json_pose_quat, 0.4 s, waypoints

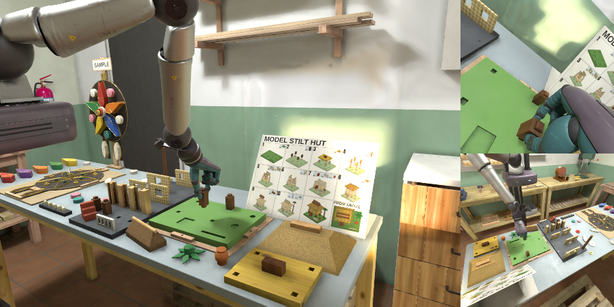R 505 -124 103, -1 0 -100, 100 -3 -1, 9, tips 16 29 124, 16 61 125, 7 45 63, -10 43 56, -22 42 51. Base. Camera -244 -718 455, 82 53 -23, 54 -84 -4
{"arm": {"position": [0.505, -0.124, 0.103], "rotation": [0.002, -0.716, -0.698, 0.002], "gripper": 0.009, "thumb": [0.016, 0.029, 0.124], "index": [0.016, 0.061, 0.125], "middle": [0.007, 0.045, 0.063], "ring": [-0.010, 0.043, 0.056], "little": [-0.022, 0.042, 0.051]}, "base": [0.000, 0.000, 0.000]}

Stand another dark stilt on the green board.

{"arm": {"position": [0.512, -0.145, 0.068], "rotation": [0.001, -0.717, -0.697, 0.001], "gripper": 0.000, "thumb": [0.018, 0.045, 0.120], "index": [0.018, 0.046, 0.120], "ring": [-0.011, 0.043, 0.056]}}
